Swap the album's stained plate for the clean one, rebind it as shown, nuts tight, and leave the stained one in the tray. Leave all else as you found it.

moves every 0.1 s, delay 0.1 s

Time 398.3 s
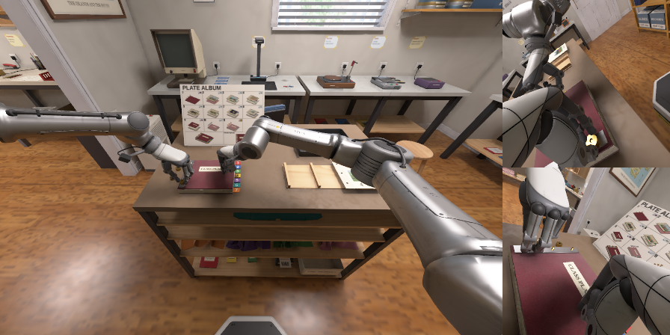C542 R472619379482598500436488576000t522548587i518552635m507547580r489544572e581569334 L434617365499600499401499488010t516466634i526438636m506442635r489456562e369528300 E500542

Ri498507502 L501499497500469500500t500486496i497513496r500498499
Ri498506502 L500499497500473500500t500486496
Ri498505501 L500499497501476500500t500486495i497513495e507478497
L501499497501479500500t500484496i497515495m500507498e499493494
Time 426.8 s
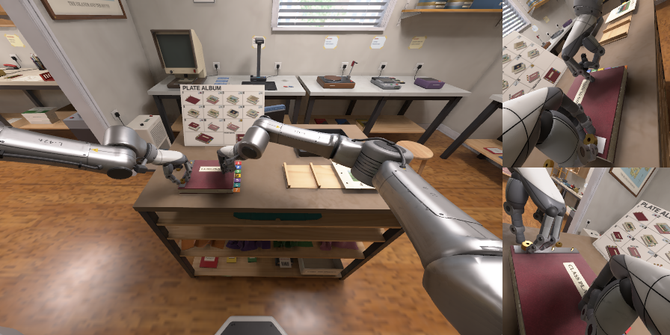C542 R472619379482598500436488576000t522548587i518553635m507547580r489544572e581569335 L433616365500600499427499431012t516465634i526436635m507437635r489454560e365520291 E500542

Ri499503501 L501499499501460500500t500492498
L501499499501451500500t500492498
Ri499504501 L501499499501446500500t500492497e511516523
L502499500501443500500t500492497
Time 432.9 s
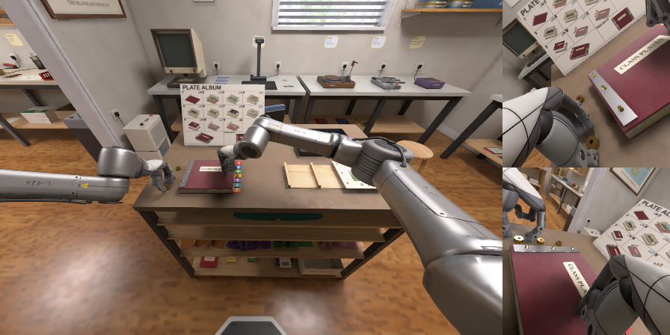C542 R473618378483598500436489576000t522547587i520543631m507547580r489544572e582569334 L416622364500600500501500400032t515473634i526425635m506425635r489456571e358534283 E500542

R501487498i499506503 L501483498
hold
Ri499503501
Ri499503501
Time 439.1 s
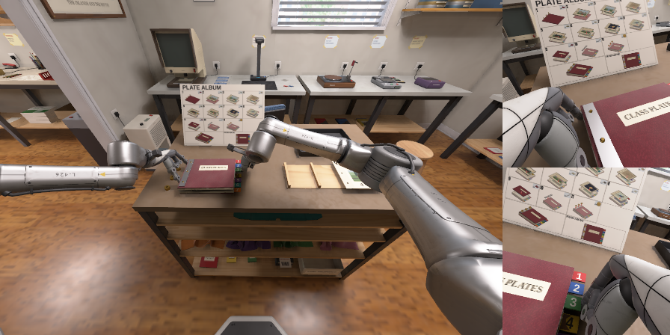C542 R490623385467594500517506598000t522548587i518554635m507547580r489544572e587572332 L429622382545589503505501400064t510504634i513395635m506453574r489455566e359544288 E500542

R497492497 L506491499
Ri501493498 L506494499
Ri502491497
Ri502490497 L506497498
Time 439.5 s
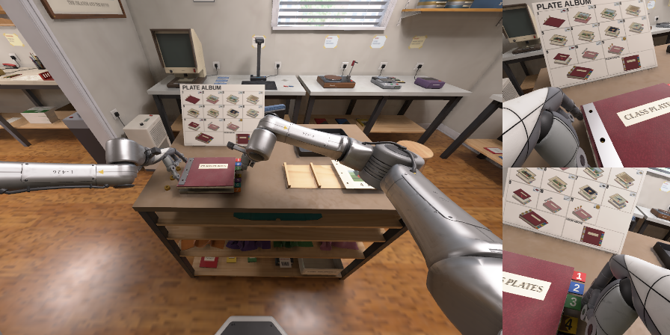C542 R491621385467594500517506598000t522548587i518556636m507547580r489544572e587571332 L429620382545589503505501400064t510504634i513395635m506453574r489455566e359542288 E500542

Ri502490496
Ri502490496
R496497497
Ri501494498
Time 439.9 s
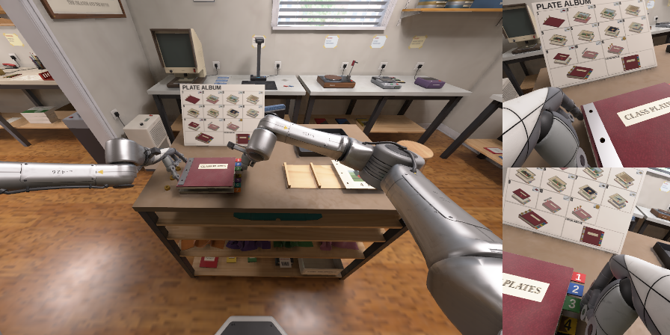C542 R491621385467594500517506598000t522547587i519550634m507547580r489544572e587571332 L429620382545589503505501400064t510505634i513395635m506453574r489455566e359542288 E500542

R495497497 L506496499500500498500
R495495497 L505494499500500494500
R496493497i501495498 L505493499500500491500
R496492497i501495498 L505492499500500489500
R496492497 L505492499500500491500
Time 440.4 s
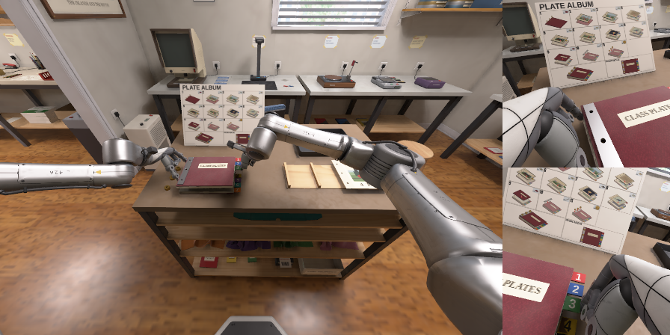C542 R491620385467594500517506598000t522548587i519550634m507547580r489544572e587570332 L429619382550586503505500400064t510505634i513396635m506453574r489455566e358542287 E500542

R496491497i501496498 L505490499
R496489497 L506489499500500498500
R496488497 L507488499
R496489497i501495498e496501501 L507489498
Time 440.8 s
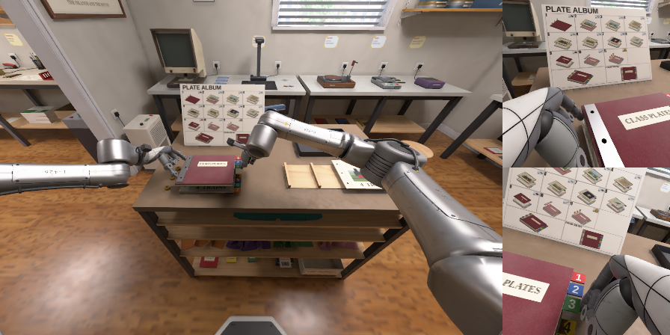C542 R491617385467594500517506598000t522547587i519550634m507547580r489544572e587569332 L429616382557582503505500400064t510505634i514396635m506453574r489455566e358541285 E500542

Re495502501
Ri501496498
Ri500497499
Ri500498499
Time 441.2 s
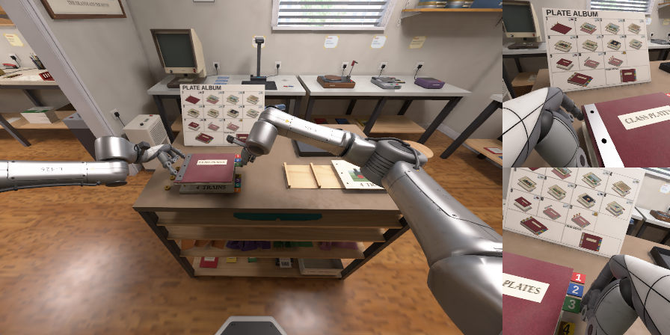C542 R491615385467594500517506598000t522547587i519549634m507547580r489544572e587569333 L429615382557582503505500400064t509505634i513396635m506453574r489455566e358540285 E500542

R497497497 L508495499
R501494497i500498499 L511493499
R505492497 L515491499
R509492497 L520491499
R513494498 L524493499
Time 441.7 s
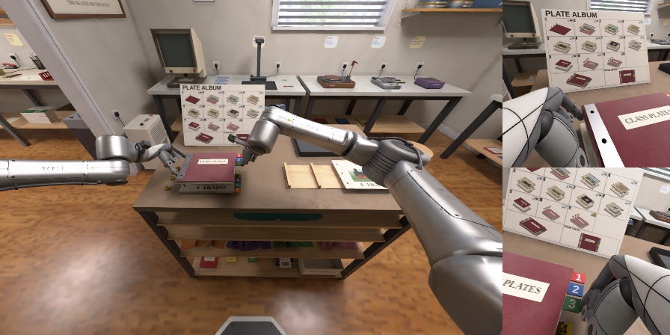C542 R492614385467594500517506598000t522547587i519550634m507547580r489544572e589568332 L430613382557582503505500400064t509505634i513396635m506453574r489455566e358539285 E500542

R517496498 L528495499
R522497498i500498499 L533496499e509508517
R527497499 L538497500
R531498499i500499499 L541498500
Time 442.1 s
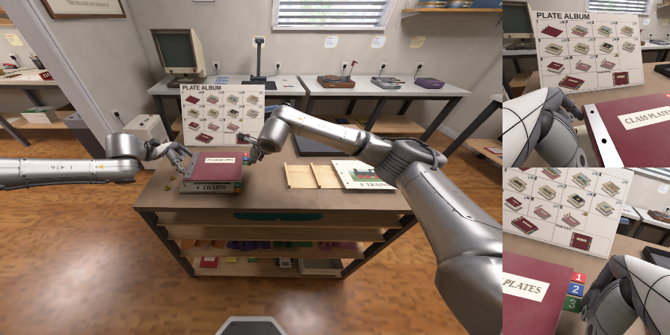C542 R501613385467594500517506598000t522547587i519550634m507547580r489544572e596567330 L439612382557582503505500400064t509505634i513396635m506453574r489455566e360541289 E500542

R532499499i500499499 L542498500
R531499499i500500499 L542498500
R531499499i500501500 L542498500
R532499500i500501500 L542498500
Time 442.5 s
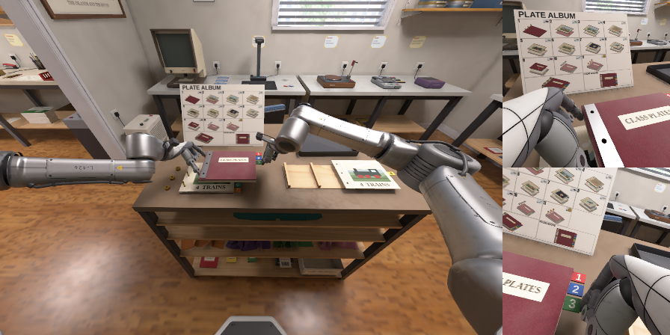C542 R514613386466594500517506598000t522547587i519551634m507547580r489544572e607566324 L452612383557582503505500400064t509505634i513396635m506453574r489455566e363546296 E500542

R532499500i500502500 L542498500e519511526
R532499500i500502500 L542498500e522510527
R531499499i499502500 L541499500e523511525
R531499499i500502500 L541499500e524512524
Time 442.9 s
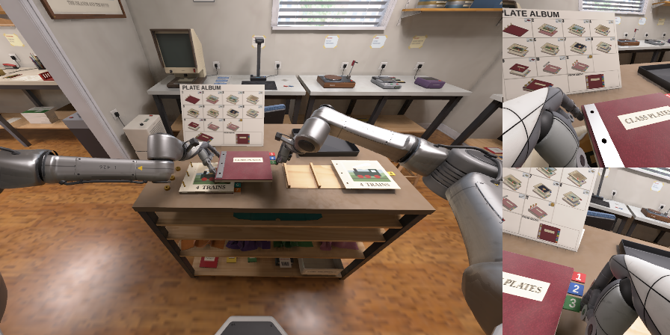C542 R529614387467594500517506598000t522548587i518553635m507547580r489544572e618565317 L467613384557582503505500400064t510505634i513396635m506453574r489455566e370551305 E500542

R531499499e518502483 L541498500500501499500e524511525
R531499500i500501500 L541498500e527509524
R531501500500500501500 L541500500
R531499501 L540499500
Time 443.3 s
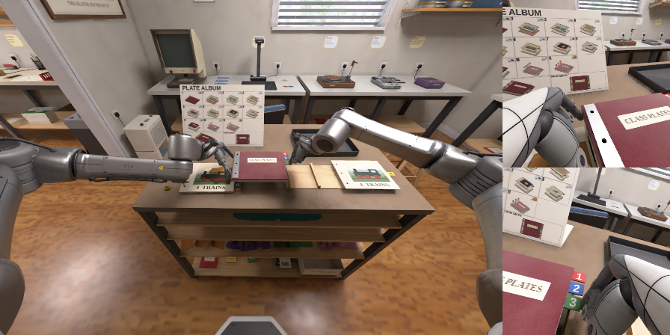C542 R543614387467594500517506598000t522548587i518555635m507547580r489544572e626564310 L481614385557582502504500400064t510505634i513396635m506453574r489455566e378555313 E500542

R531500500 L540500499
R530500499 L540500499
R530500500 L540500500e532506520
R530501500 L540500499e533505519
